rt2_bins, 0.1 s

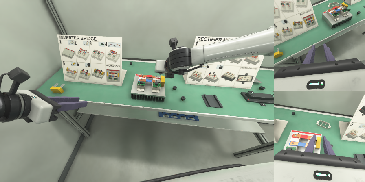R 579 -238 135, 68 -20 -70, -29 -96 -1, 32. L 429 189 139, 55 -41 -72, -60 -80 0, 37. Base. Camera 148 -12 474, 67 -10 -73, -15 -99 0

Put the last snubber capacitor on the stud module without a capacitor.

0 128 128 128 128 128 128 192 135 135 127 128 128 143 182 128 128 128
